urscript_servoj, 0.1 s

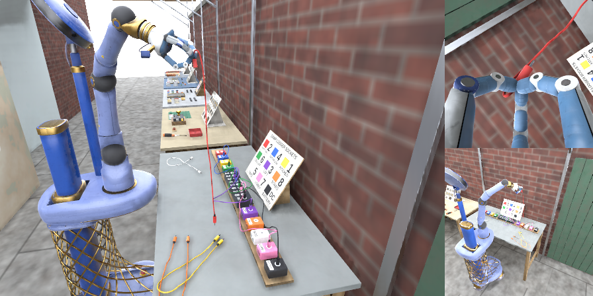R joints 76 1 20 56 30 68 -150, 423 -338 1564, 81 -37 -47, 13 88 -47, 0, tips 0 -10 133, 6 2 131, -5 7 135. Torso joints 577. Base. Camera 344 -1199 1618, 17 91 -38, 98 -19 -2
servoj([1.3203, 0.0207, 0.3412, 0.9715, 0.5213, 1.1880, -2.6234])
rq_move(255)
set_thumb([0.000, -0.010, 0.133])
set_index([0.006, 0.002, 0.131])
set_middle([-0.005, 0.007, 0.135])
set_torso([0.577])
set_base([0.000, 0.000, 0.0000])

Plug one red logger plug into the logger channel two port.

set_thumb([0.000, 0.000, 0.126])
set_index([-0.005, -0.002, 0.123])
set_middle([0.010, -0.005, 0.121])
